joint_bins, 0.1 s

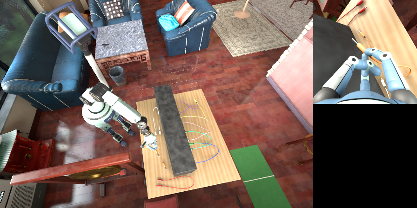R joints -2 36 88 -48 26 -115, 683 -53 151, 52 -30 -80, -75 30 -59, 13, tips 0 28 102, 7 4 146, -7 4 146. Torso joints 304. Base. Camera 916 -204 1254, -34 39 -86, 84 53 -9

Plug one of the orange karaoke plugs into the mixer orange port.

125 120 134 125 130 130 32 128 128 128 128 128 128 128 128 128 128 128 128 128
